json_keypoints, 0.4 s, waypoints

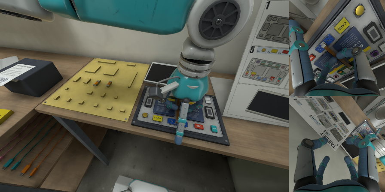R 441 -182 382, 10 -26 -96, 1 97 -26, 60, tips 0 -37 123, 36 0 123, 0 36 123, -36 0 123. L 357 -32 14, -1 0 -100, 1 100 0, 3, tips 0 8 111, 93 0 111, 0 -9 111, -89 0 115. Base. Head 13 46. Camera 156 18 258, 68 16 -72, 22 -97 0
{"right": {"points": [429.2, -150.9, 497.0, 440.9, -220.3, 391.9, 442.1, -143.1, 371.4], "thumb": [0.0, -36.8, 123.0], "index": [36.4, 0.0, 122.7], "middle": [0.0, 36.4, 122.7], "ring": [-36.4, 0.0, 122.7]}, "left": {"points": [357.8, -32.0, 133.9, 357.1, -20.4, 13.9, 357.0, -43.5, 13.9], "thumb": [0.0, 7.8, 111.3], "index": [93.3, 0.0, 111.2], "middle": [0.0, -8.7, 111.0], "ring": [-89.1, 0.0, 114.5]}, "base": [0.0, 0.0, 0.000], "head": [0.227, 0.797]}

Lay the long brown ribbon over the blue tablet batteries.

{"right": {"points": [428.3, -150.7, 497.5, 440.1, -220.0, 392.4, 441.2, -143.0, 371.9], "thumb": [0.0, -36.4, 122.6], "index": [36.8, 0.0, 122.8], "middle": [0.0, 36.8, 122.8], "ring": [-36.8, 0.0, 122.8]}, "left": {"points": [356.8, -32.1, 129.9, 357.1, -21.9, 9.9, 357.0, -41.9, 9.9], "thumb": [0.0, 6.6, 110.0], "index": [93.2, 0.0, 111.6], "middle": [0.0, -5.6, 109.2], "ring": [-92.6, 0.0, 110.9]}, "base": [0.1, 0.0, -0.001], "head": [0.224, 0.795]}
